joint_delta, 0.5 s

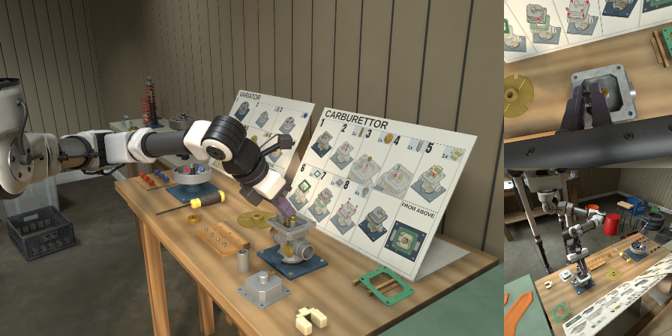R joints -66 76 87 131 134 87 -67, 739 19 112, 61 7 -79, 11 -99 -1, 10. Torso joints 646. Base. Camera 341 -644 462, 41 85 -32, 90 -44 -3

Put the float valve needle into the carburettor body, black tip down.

R501514470501452498530501 B500500500
